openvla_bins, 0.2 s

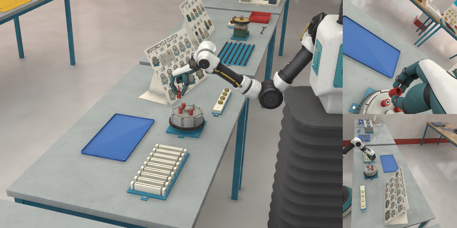R 35 -94 2020, -3 89 45, -91 -21 35, 11, tips 15 35 125, 24 61 125, 6 60 125, -10 43 56, -22 42 51. Base. Camera 1054, 1 -88 -47

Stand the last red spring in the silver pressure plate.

151 125 145 129 127 127 0 128 128 128 128 128 128 128 128 128 128 128 128 128 128 128 128 128 128
